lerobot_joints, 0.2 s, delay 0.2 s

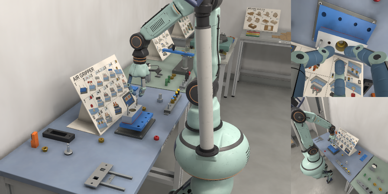R joints 5 -11 135 2 48 -85, 274 -21 180, 0 2 -100, 21 98 2, 20, tips 0 -18 146, 15 9 146, -16 9 147. Torso joints 272. Base. Camera -201 1256 768, 30 -86 -41, -94 -34 3
{"j1.pos": 5.3, "j2.pos": -10.9, "j3.pos": 134.8, "j4.pos": 2.5, "j5.pos": 48.3, "j6.pos": -84.7, "grip.pos": 14, "thumb_x.pos": 0.0, "thumb_y.pos": -18.0, "thumb_z.pos": 146.4, "index_x.pos": 15.0, "index_y.pos": 8.8, "index_z.pos": 146.2, "middle_x.pos": -15.8, "middle_y.pos": 9.5, "middle_z.pos": 146.6, "t1.pos": 272.3, "forward.pos": 0.0, "left.pos": 0.0, "turn_left.pos": 0.0}

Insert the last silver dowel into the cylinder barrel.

{"j1.pos": 24.1, "j2.pos": -9.4, "j3.pos": 140.3, "j4.pos": 5.5, "j5.pos": 42.4, "j6.pos": -86.3, "grip.pos": 14, "thumb_x.pos": 0.0, "thumb_y.pos": -18.4, "thumb_z.pos": 146.4, "index_x.pos": 15.1, "index_y.pos": 8.9, "index_z.pos": 146.1, "middle_x.pos": -16.0, "middle_y.pos": 9.5, "middle_z.pos": 146.6, "t1.pos": 272.3, "forward.pos": -0.1, "left.pos": 0.2, "turn_left.pos": 0.0}
